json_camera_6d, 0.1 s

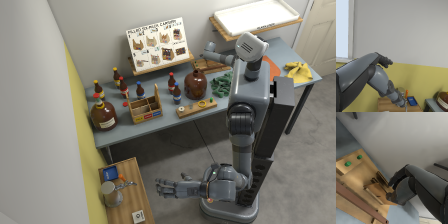R 356 -458 2226, 44 49 75, -22 -75 62, 18, tips 17 29 123, 25 65 125, 6 64 125, -13 40 66. L 13 268 1090, -54 -10 84, 84 -17 52, 96, tips 17 13 122, 29 -106 123, 6 -107 125, -18 -107 121. Base. Camera 1565, -6 -63 -77
{"right": {"position": [0.356, -0.458, 2.226], "rotation": [-0.872, 0.437, 0.220, -0.222, -0.754, 0.619], "gripper": 0.018, "thumb": [0.017, 0.029, 0.123], "index": [0.025, 0.065, 0.125], "middle": [0.006, 0.064, 0.125], "ring": [-0.013, 0.040, 0.066]}, "left": {"position": [0.013, 0.268, 1.090], "rotation": [-0.088, -0.981, -0.173, 0.840, -0.167, 0.516], "gripper": 0.096, "thumb": [0.017, 0.013, 0.122], "index": [0.029, -0.106, 0.123], "middle": [0.006, -0.107, 0.125], "ring": [-0.018, -0.107, 0.121]}, "base": [0.000, 0.000, 0.000]}

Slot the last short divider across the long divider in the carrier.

{"right": {"position": [0.356, -0.455, 2.229], "rotation": [-0.872, 0.437, 0.219, -0.224, -0.755, 0.616], "gripper": 0.019, "thumb": [0.017, 0.029, 0.123], "index": [0.025, 0.065, 0.125], "middle": [0.006, 0.064, 0.125], "ring": [-0.013, 0.040, 0.066]}, "left": {"position": [0.013, 0.268, 1.090], "rotation": [-0.088, -0.981, -0.173, 0.840, -0.167, 0.516], "gripper": 0.096, "thumb": [0.017, 0.013, 0.122], "index": [0.029, -0.106, 0.124], "middle": [0.006, -0.107, 0.125], "ring": [-0.018, -0.107, 0.121]}, "base": [0.000, 0.000, 0.000]}
